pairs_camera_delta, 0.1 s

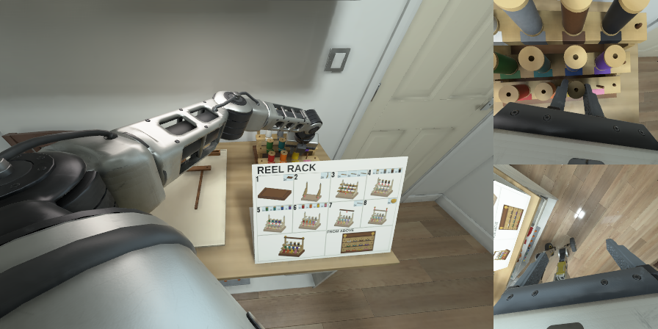R 464 222 181, 0 73 68, 77 44 -47, 110. L 215 -55 713, 8 38 92, 98 12 -14, 29. Base. Head 40 43. Camera 550, 0 -73 -68

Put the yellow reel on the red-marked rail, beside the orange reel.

R: position x=+0 y=+0 z=+0 | L: position x=+0 y=+5 z=+5 rotation rx=+0.1 ry=+0.1 rz=+0.0 grip=-10 | base forward=+0 left=+0 turn_left=+0.0
